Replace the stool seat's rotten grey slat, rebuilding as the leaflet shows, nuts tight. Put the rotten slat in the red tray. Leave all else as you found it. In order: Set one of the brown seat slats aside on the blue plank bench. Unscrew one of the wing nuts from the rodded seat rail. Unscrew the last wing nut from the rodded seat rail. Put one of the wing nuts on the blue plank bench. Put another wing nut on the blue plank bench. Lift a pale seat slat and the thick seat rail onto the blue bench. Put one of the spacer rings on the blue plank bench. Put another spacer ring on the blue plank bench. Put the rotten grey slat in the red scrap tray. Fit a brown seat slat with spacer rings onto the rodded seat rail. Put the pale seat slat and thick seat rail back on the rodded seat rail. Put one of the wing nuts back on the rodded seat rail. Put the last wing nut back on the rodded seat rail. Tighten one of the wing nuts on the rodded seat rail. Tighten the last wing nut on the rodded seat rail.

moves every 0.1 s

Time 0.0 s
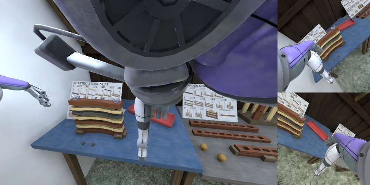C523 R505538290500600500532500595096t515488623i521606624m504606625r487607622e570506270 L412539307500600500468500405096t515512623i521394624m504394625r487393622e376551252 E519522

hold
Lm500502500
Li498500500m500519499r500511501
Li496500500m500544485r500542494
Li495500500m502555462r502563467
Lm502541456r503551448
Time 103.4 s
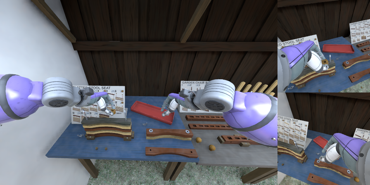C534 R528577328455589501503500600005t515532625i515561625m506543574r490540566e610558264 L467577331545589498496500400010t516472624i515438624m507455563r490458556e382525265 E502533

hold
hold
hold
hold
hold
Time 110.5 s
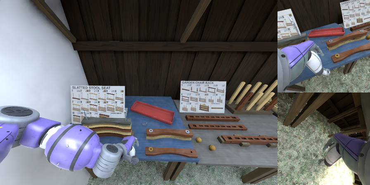C534 R587715258521589460566517573024t515520625i515574625m506543574r490540566e587600237 L494627306537593499497501400037t515489624i515418625m506457574r490459566e408554291 E502533

L450506469500500506500e461498470
L450508469499500506500e457503460
L449511472499500507500e457506450
L449514477500500507500e461502446
L447520481500500507500e467497447
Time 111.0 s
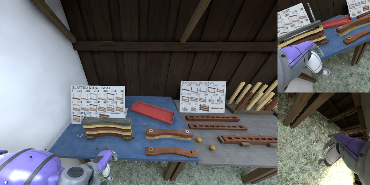C534 R587715258521589460566517573024t515520625i515574625m506543574r490540566e587600236 L466633292526597499497500400037t515489624i515418625m506457574r490459566e386554269 E502533

L448523485500500507500e474493452
L450526489500500506500e481492460
L449529493500500506500
L450531495500500506500
L451531497501500506500
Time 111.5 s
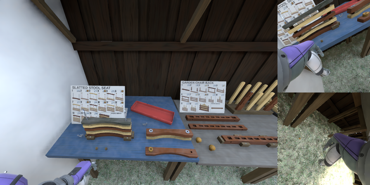C534 R587715258521589460566517573024t515520625i515574625m506543574r490540566e587600236 L439648287515599500497500400037t515489624i515418625m506457574r490459566e377551249 E502533

L455530497500500505500
L463524498500500504500
L475516499500500503500
hold
L497502500
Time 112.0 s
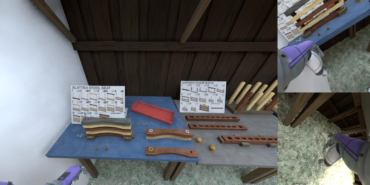C534 R587715258521589460566517573024t515520625i515574625m506543574r490540566e587600236 L424657286509600500496500400037t515489624i515418625m506457574r490459566e376550245 E502533

L500500500
hold
B499499501
B497497505
B494493510
B491489515
B488486520
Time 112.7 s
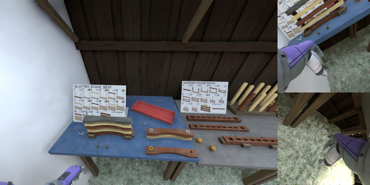C534 R587715258521589460566517573024t515520625i515574625m506543574r490540566e587600236 L425657286509600500496500400037t515489624i515418625m506457574r490459566e376550245 E502533

B484482525
B482479530
B479475535
B477473538
B475470542
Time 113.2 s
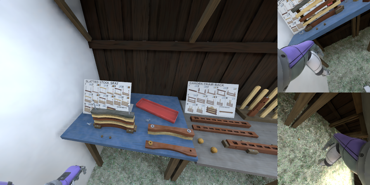C534 R587715258521589460566517573024t515520625i515574625m506543574r490540566e587600236 L425657286509600500496500400037t515489624i515418625m506457574r490459566e376550245 E502533

B473467545
B472465548
B470464550
B469462553
L500500500 B467460556
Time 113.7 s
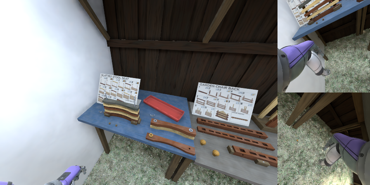C534 R587715258521589460566517573024t515520625i515574625m506543574r490540566e587600236 L425657286509600500496500400037t515489624i515418625m506457574r490459566e376550245 E502533

B467459556
B467458557
B467458557
B466458558
B467459556
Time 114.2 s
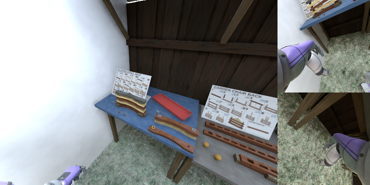C534 R587715258521589460566517573024t515520625i515574625m506543574r490540566e587600236 L425657286509600500496500400037t515489624i515418625m506457574r490459566e376550245 E502533

B468460555
B469461554
B470464551
B472466547
B473468545
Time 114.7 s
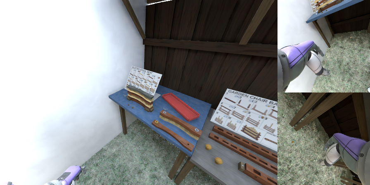C534 R587715258521589460566517573024t515520625i515574625m506543574r490540566e587600237 L425657286509600500496500400037t515489624i515418625m506457574r490459566e376550245 E502533

B475470541
B477473538
B480476534
B483480529
B486483524
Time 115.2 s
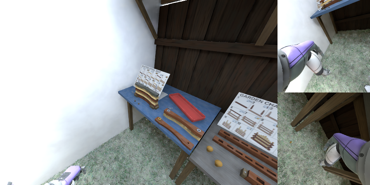C534 R587715258520589460566517573024t515520625i515574625m506543574r490540566e587600237 L424657286509600500496500400037t515489624i515418625m506457574r490459566e375550246 E502533

B488486519
B491490514
B494494509
hold
hold
